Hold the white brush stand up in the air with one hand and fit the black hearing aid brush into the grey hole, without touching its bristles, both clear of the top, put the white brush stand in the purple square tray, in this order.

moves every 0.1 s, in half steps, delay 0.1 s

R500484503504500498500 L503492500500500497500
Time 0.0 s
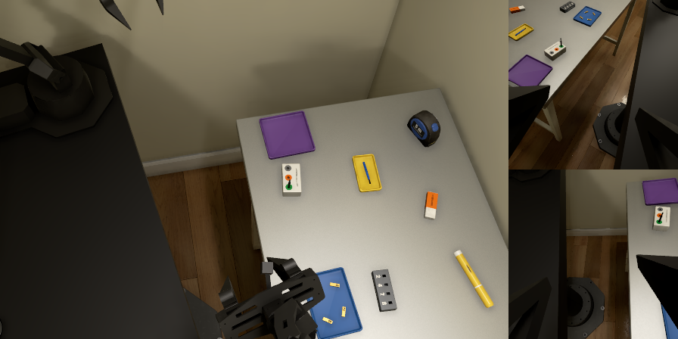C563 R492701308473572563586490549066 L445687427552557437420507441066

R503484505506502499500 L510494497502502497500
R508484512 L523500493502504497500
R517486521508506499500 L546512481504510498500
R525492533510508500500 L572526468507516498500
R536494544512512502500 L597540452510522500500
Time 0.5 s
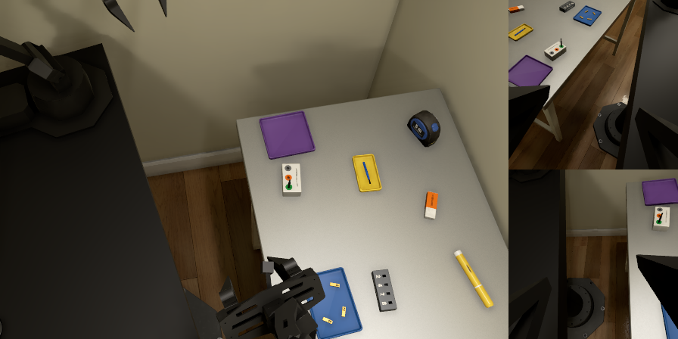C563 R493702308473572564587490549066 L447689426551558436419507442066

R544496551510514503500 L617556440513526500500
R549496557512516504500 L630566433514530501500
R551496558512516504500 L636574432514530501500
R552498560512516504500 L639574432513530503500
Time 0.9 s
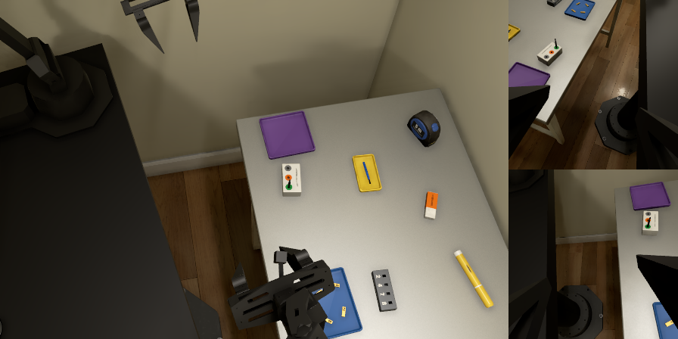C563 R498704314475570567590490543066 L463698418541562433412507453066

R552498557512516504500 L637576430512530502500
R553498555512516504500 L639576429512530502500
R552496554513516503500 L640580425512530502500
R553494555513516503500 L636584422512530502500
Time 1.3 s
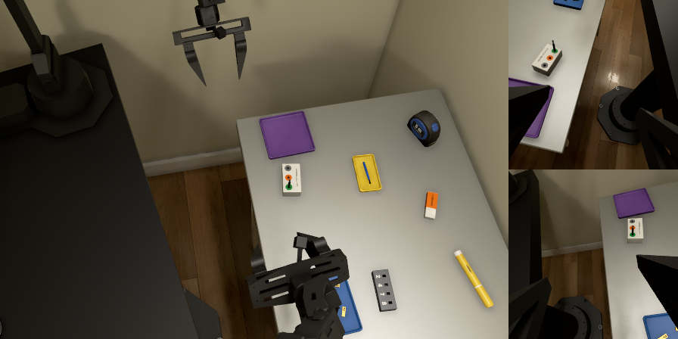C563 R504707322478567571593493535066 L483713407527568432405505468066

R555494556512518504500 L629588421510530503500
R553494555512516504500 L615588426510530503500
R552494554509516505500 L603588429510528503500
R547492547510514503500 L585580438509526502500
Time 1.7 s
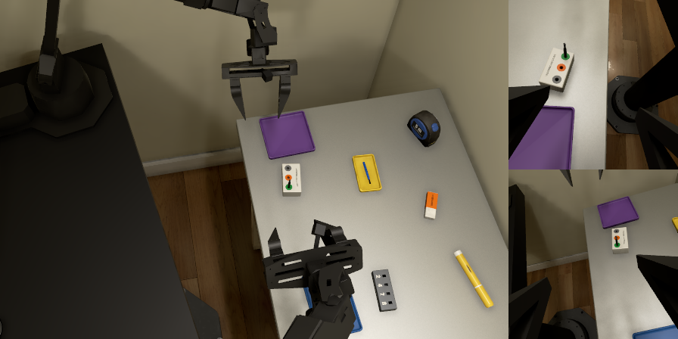C563 R512710330482563575596494527066 L503729396513573433401503484066

R539492541510514503500 L568572447508522499500
R532488533 L548554459504518498500
R526484526507508501500 L532534472502512497500
R519480518 L521512483
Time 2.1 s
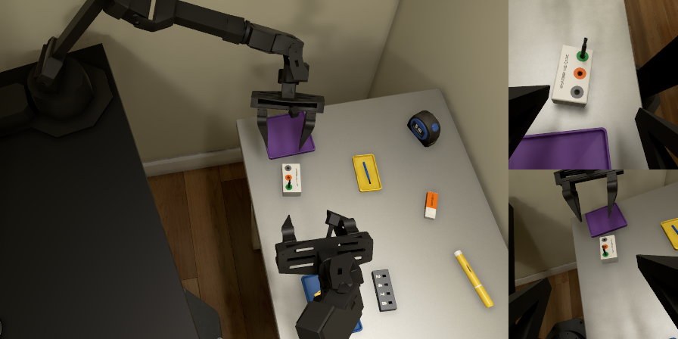C563 R517712336486561578598496521066 L513744388502576435400500496066

R516478512
L512484492
L511480493501502493500
hold
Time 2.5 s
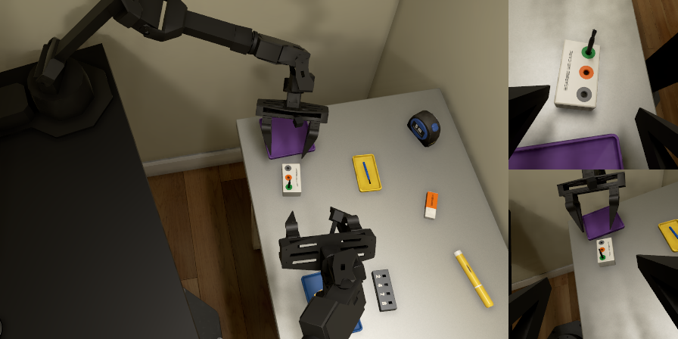C563 R518713337486561578598497520066 L514748386500577436400499499066

hold
L517474488498498493500
L528468481495492493500
L531486474492482494500
L523518467491476495495
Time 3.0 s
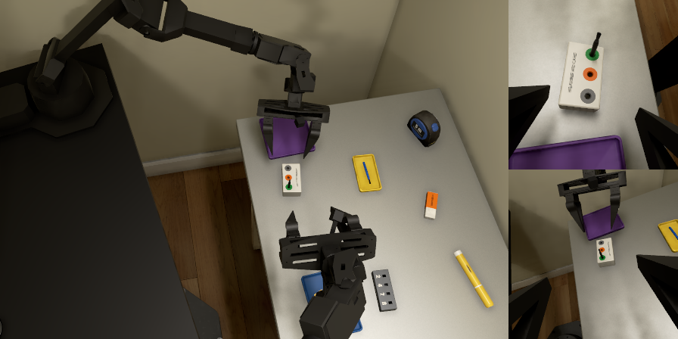C563 R518713337486561578598497520066 L516747386502576435400500496066

L515544466492478497500
L505558468496484499493
L503548474
L503530480
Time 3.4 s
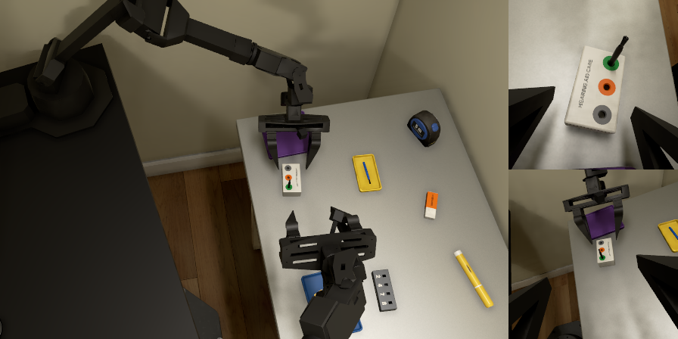C563 R518713337486561578598497520066 L518755382510574434401500485059

L504514485
hold
hold
L502488491500502497460
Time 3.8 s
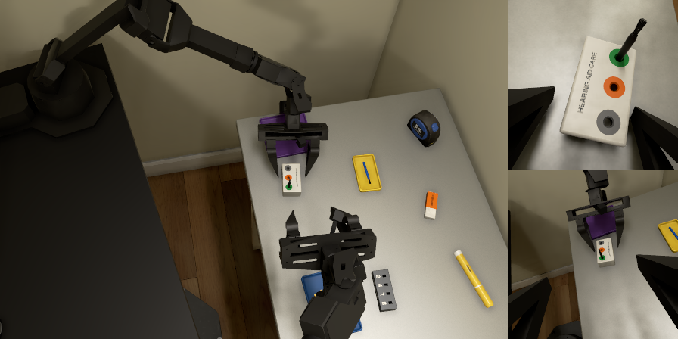C563 R518713337486561578598497520066 L518759381510574434401500484059

L502488491500502497460
L502486491500502497460
L503486492498502496490
L503486492498502496490
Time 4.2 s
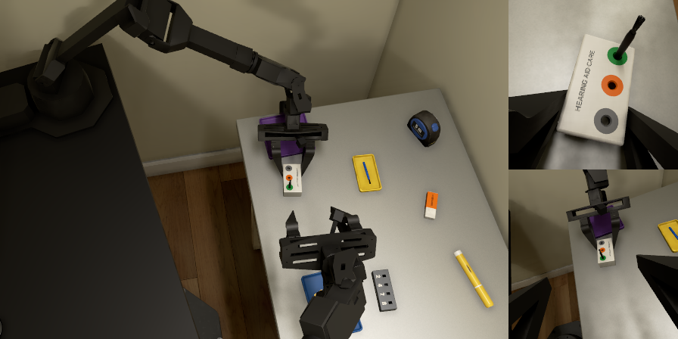C563 R518713337486561578598497520066 L518760381510574434401500484039

L503486492498502496490
hold
L503486492498500499500
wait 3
L511458493498502493500
L516432492497500490500
L515410491495492491500
R508478506 L513390487490484490500
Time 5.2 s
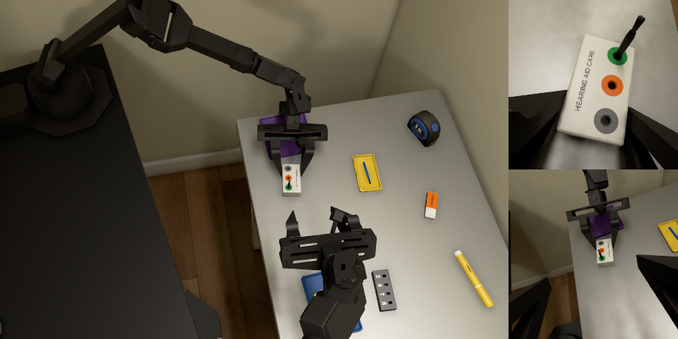C563 R518713337486561578598497520066 L517760380509574434401499485039

R503486515504500495500 L509378479486474489500
R499498527503498492500 L502382471482466491500
R492514545502494488500 L498388460481462492500
R485526560500492487500 L497394449479462494500
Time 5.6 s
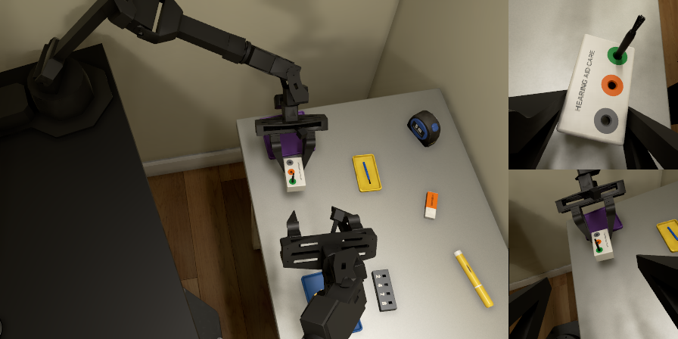C563 R519714338487561578598496520066 L518749379518571432404499473039

R485532567500490484500 L495408442481466492500
R488534567498492486500 L493420441482470493500
R491526557500494487500 L496436451485476493500
R494516546 L499444463488482493500
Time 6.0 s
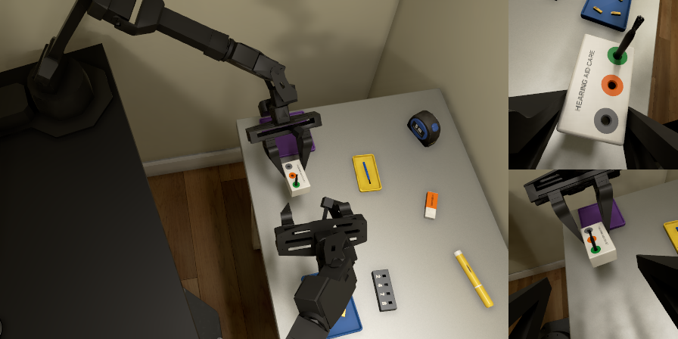C563 R517722346487565575597491524066 L517739372531565431410496456039

R497500533503498492500 L502452478
L504456488
R500478516
hold
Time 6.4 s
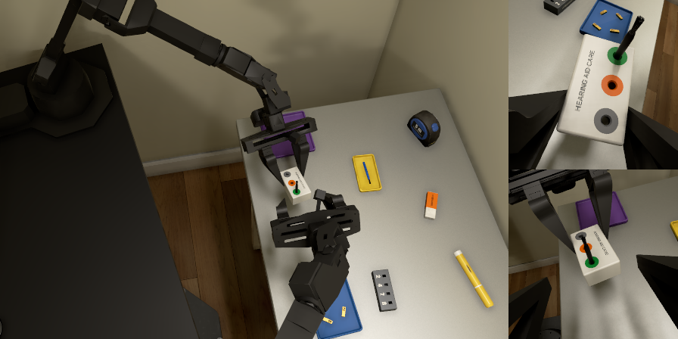C563 R515727351488566574596488526066 L517738368536562431414494449039

R500476513506500499469
R496480517506502499500
R492488527506502499475
R487498538506504499500
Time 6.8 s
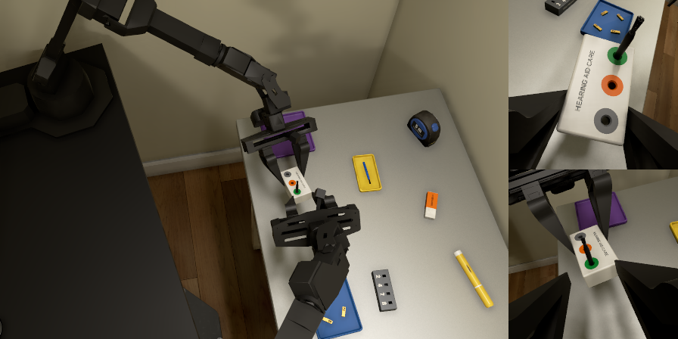C563 R516727351488566574596488526035 L517738368537562431414494449039

R484506549
R484506552
R488504547
R493496538
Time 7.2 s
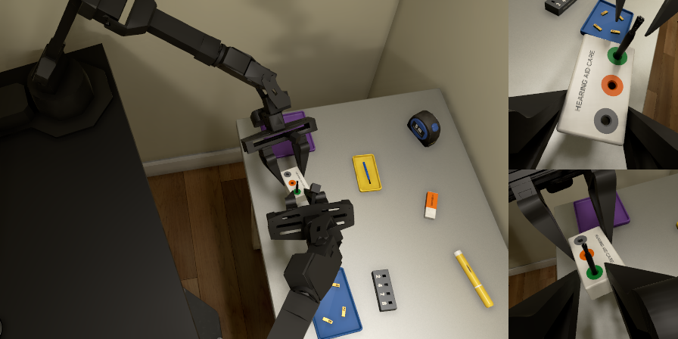C563 R514732356489567574596489525020 L517738368537562431414494449039

R498488529
hold
R500476516
hold
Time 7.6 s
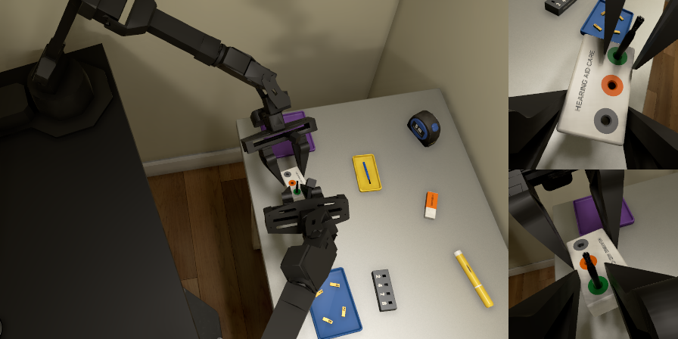C563 R513735359489567574596489525020 L517738368537562431414494449039

R500474513
R500474513507500498480
hold
hold
hold
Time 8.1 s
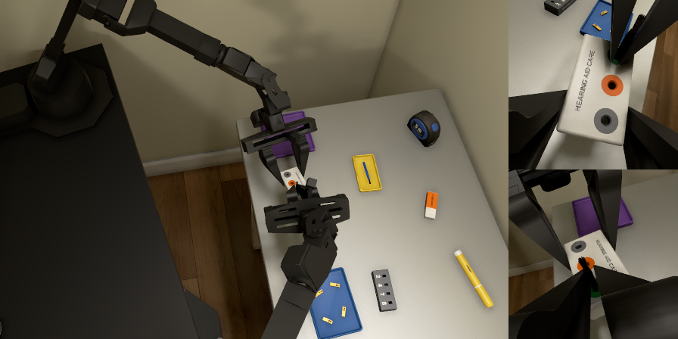C563 R513735360489566574596488524004 L517738368537562431414494449039

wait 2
R497454513510500497500
R498436516
R496424515511500496500
R495414516
R495408516
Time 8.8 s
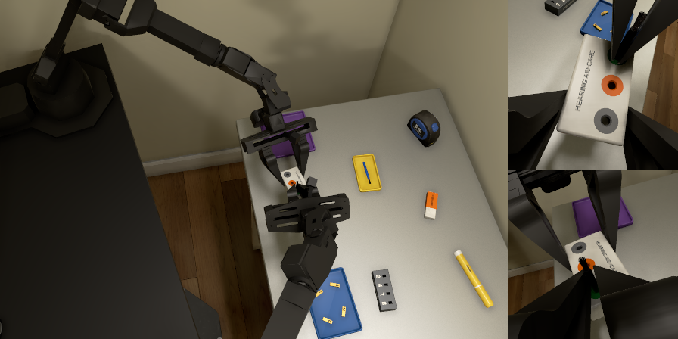C563 R513734360489567574596489524004 L517738368537562431414494449039

R495404516
R493408518
R491418521
R488440528510500497500
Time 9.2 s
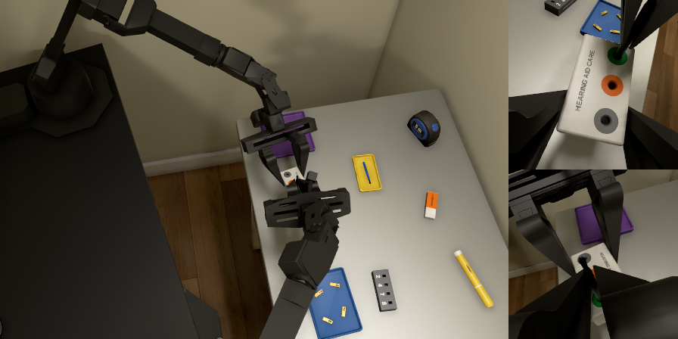C563 R513729361490567574596489524004 L517738368537562431414494449039

R486462537507500498500
R481476546
R479492552
R480490551
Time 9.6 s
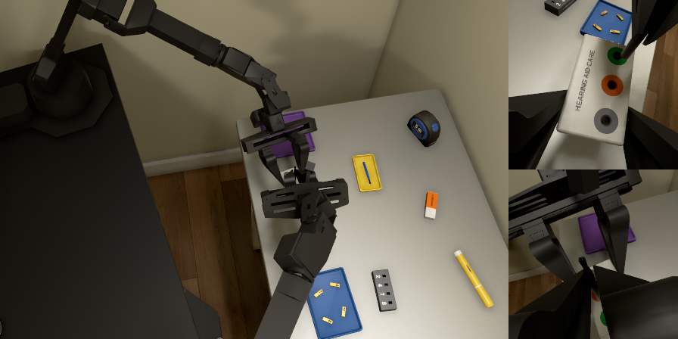C563 R511727364490566574597488523004 L517738368537562431414494449039

R483486548507500498500
R488482537
R493480528
hold
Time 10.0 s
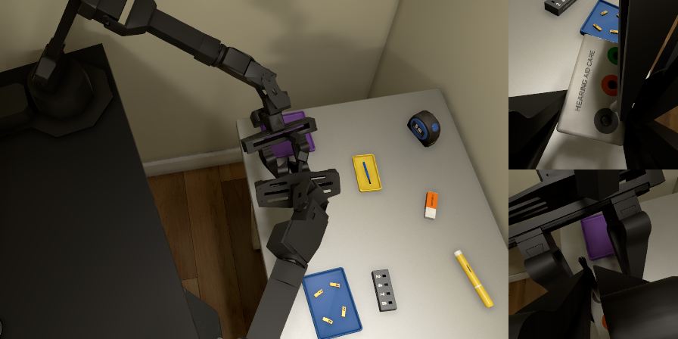C563 R509730370490566574596488524004 L517738368537562431414494449039

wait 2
R498472512
R500470510
R501460508508502499500
R503456505508504499500
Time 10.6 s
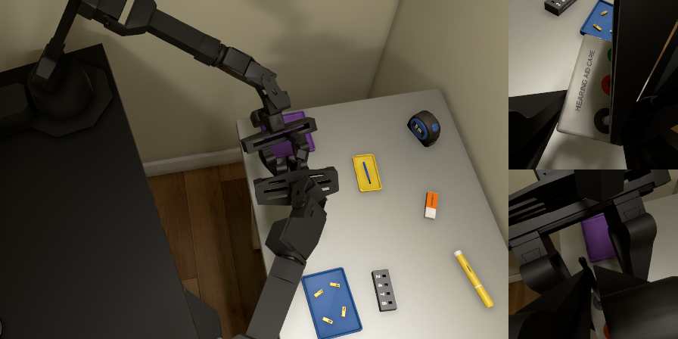C563 R509730371490566574596488524004 L517738368537562431414494449039

R505472504507504501500
R503494502503502500500
R503504500503502500500
R504508498
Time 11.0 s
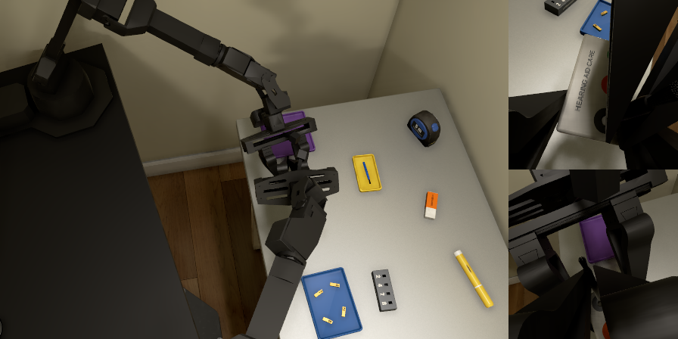C563 R509730371491566575597489522004 L517738368537562431414494449039

R502512497
R502514497
R504518495501502498500
R506520492
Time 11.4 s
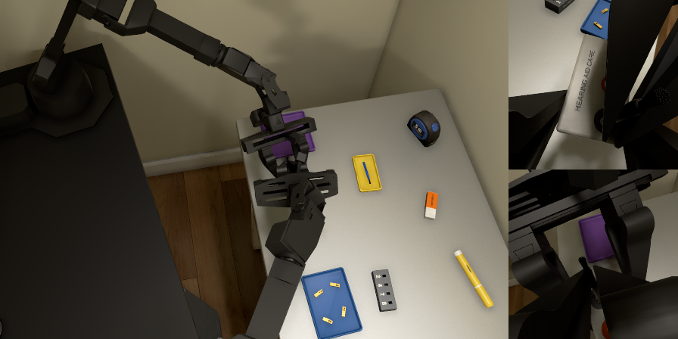C563 R509732372491565576597488522004 L516738368537563431414494449039

R506518492
R507500498
hold
R506488502
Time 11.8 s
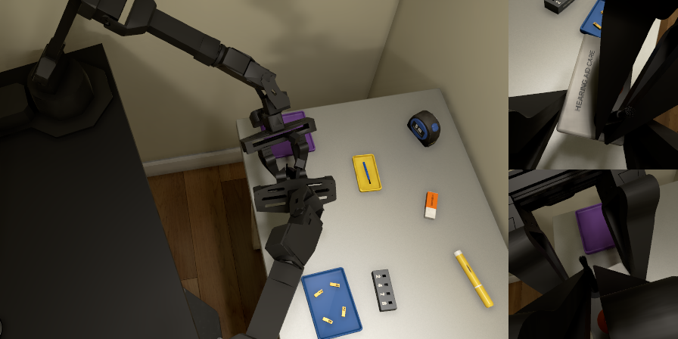C563 R508737370491566575597488522004 L516738368537562431414494449039

hold
hold
R505474504504502498510
R504460508507500498511
R497458510 L508456496496498492500
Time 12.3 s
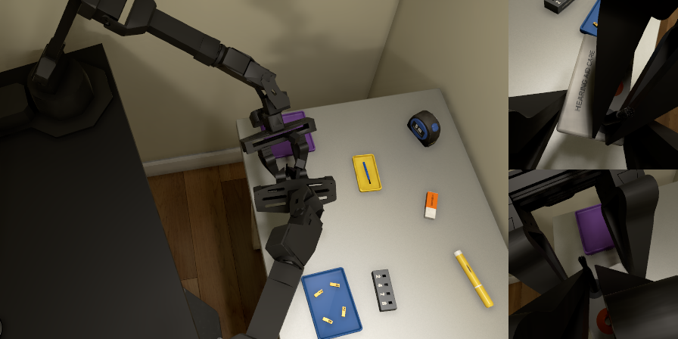C563 R509737370492566575597488521014 L516738368536563431414494449039

R497456508
R501448496
R506438479 L508456499
R514426450 L508458512498496493500
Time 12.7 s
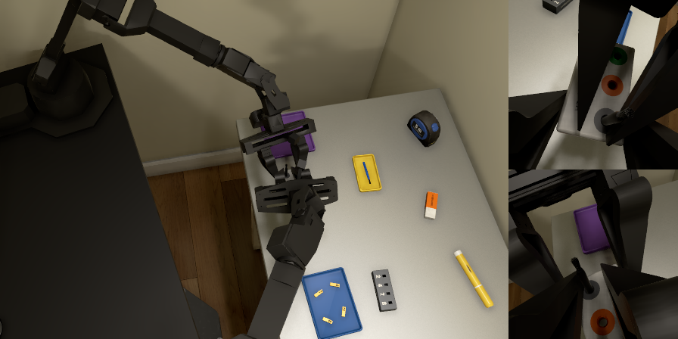C563 R509737370491566575597488521015 L516738368536562431414494449039

R521416425507502498511 L506462531499494494500
R531410410505502497500 L504464559504492495500
R536410403505504497521 L505466591505488497500
R534412407504502498500 L504470613507486498500
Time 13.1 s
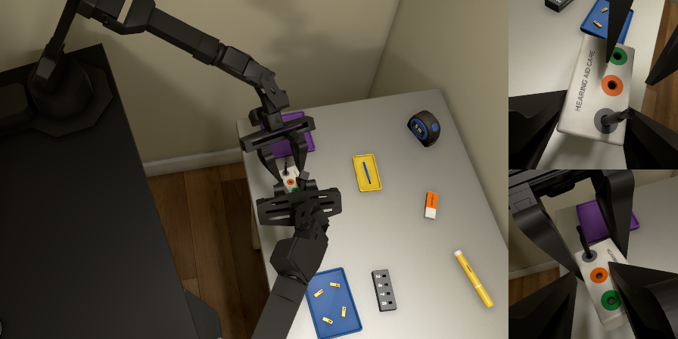C563 R511732361491567574597489522026 L516738370537563432415494448039

R530416414504502498504 L505472625508484499500
R522424433 L500478628510484497500
R516434454505500497500 L497486628511486499500
R508448473 L496506627511486499500
